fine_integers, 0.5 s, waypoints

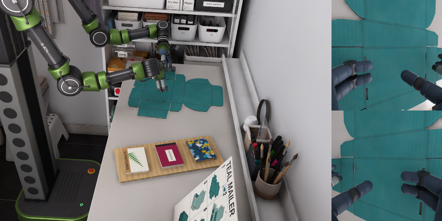R 600 68 70, 29 38 -88, 4 -92 -39, 44, tips 0 -31 130, 12 30 130, -12 30 131. L 611 198 68, 22 -43 -88, -19 -90 40, 44, tips 0 31 129, 12 -30 131, -12 -30 131. Base. Camera 608 -1319 923, 0 81 -59, 100 3 5
60045,6835,6987,-27087,302,-4082,4382,0,-3110,12961,1152,2990,13044,-1151,2974,13080,61101,19835,6834,26779,-1992,3533,4390,0,3084,12935,1152,-3015,13079,-1151,-3015,13079,0,0,0

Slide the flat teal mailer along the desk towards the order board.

59917,6371,6319,-27061,302,-4079,4402,0,-3129,12967,1152,3042,13080,-1152,2973,13072,60983,19388,6179,26799,-1994,3532,4366,0,3141,12954,1151,-3044,13053,-1151,-3044,13053,5,-104,-4
